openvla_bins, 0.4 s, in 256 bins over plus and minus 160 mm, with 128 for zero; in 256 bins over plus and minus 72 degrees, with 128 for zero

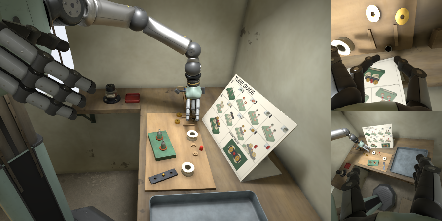R -146 -63 307, 64 27 72, 44 65 -63, 126, tips 0 -75 145, 23 74 147, 0 74 147, -23 74 147. L 150 0 1105, 9 86 50, 20 -51 84, 31, tips 0 26 145, 23 -103 129, 0 -23 147, -23 -103 129. Base. Camera 695, 3 -83 -56

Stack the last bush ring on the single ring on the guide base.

128 128 128 128 128 128 255 128 128 128 128 128 128 128 128 128 128 128 128 128 141 137 126 141 134 62 128 128 128 128 128 128 128 128 128 128 128 128 128 128 128
